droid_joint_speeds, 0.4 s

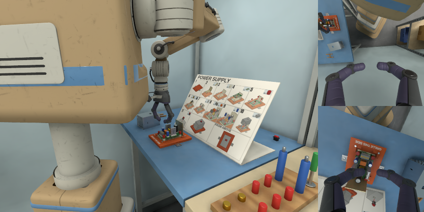R joints 95 30 -116 121 -68 -8 130, 304 -225 77, 0 0 -100, 68 74 0, 24, tips 0 -21 130, 0 20 130. L joints 148 17 -95 109 -83 56 124, 264 138 427, 0 0 -100, -51 86 0, 25, tips 0 21 130, 0 -20 130. Torso joints 589. Base. Camera -399 -294 350, 96 11 -27, 11 -99 -3

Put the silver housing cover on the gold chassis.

[0.15, -0.23, -0.01, -0.29, 0.06, 0.27, -1.30, 0.46, 0.000, -0.066, 0.038, 0.000, 0.058, 0.036, 0.01, -0.01, -0.01, -0.02, -0.01, 0.01, -0.02, 0.81, 0.000, 0.000, 0.000, 0.000, 0.000, 0.000, -0.005, 0.000, 0.000, 0.000]
